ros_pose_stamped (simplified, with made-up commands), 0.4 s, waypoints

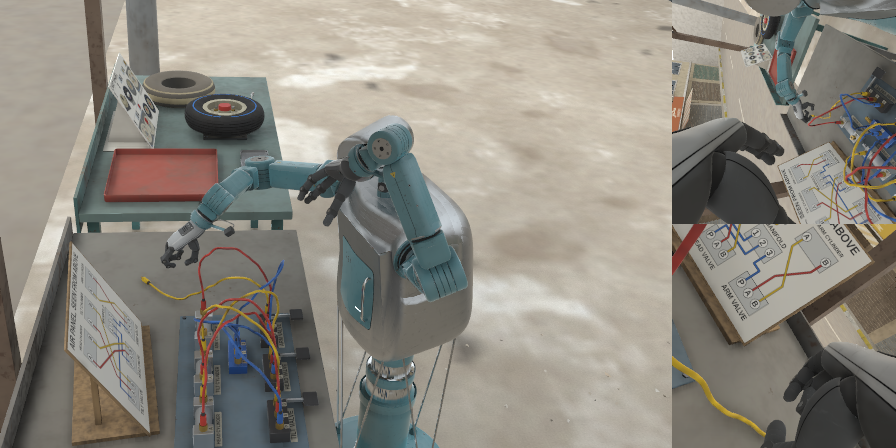R 560 -262 952, 7 -10 -99, 99 15 6, 14, tips 18 27 107, 17 67 108, 6 44 74. L 388 277 1392, 58 5 -81, 0 100 6, 96, tips 15 12 123, 21 -106 124, 4 -106 125. Base. Camera 944 1572 2153, -37 -79 -49, -92 39 7
right_pose: {position: {x: 0.5600, y: -0.2620, z: 0.9520}, orientation: {x: 0.651, y: 0.757, z: -0.013, w: 0.059}}
right_gripper: {position: 0.0135}
right_thumb: {thumb_x: 0.0175, thumb_y: 0.0269, thumb_z: 0.1067}
right_index: {index_x: 0.0172, index_y: 0.0670, index_z: 0.1076}
right_middle: {middle_x: 0.0062, middle_y: 0.0437, middle_z: 0.0739}
left_pose: {position: {x: 0.3875, y: 0.2765, z: 1.3923}, orientation: {x: 0.011, y: 0.951, z: 0.030, w: 0.306}}
left_gripper: {position: 0.0960}
left_thumb: {thumb_x: 0.0152, thumb_y: 0.0120, thumb_z: 0.1231}
left_index: {index_x: 0.0212, index_y: -0.1057, index_z: 0.1242}
left_middle: {middle_x: 0.0041, middle_y: -0.1063, middle_z: 0.1253}
base: {forward: 0.0000, left: 0.0000, turn_left: 0.000}

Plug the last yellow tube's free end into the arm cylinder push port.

right_pose: {position: {x: 0.6194, y: -0.3436, z: 0.8975}, orientation: {x: 0.553, y: 0.783, z: -0.162, w: 0.233}}
right_gripper: {position: 0.0132}
right_thumb: {thumb_x: 0.0183, thumb_y: 0.0272, thumb_z: 0.1066}
right_index: {index_x: 0.0172, index_y: 0.0675, index_z: 0.1079}
right_middle: {middle_x: 0.0062, middle_y: 0.0438, middle_z: 0.0741}
left_pose: {position: {x: 0.3876, y: 0.2765, z: 1.3920}, orientation: {x: 0.011, y: 0.951, z: 0.030, w: 0.306}}
base: {forward: -0.0001, left: 0.0002, turn_left: 0.000}
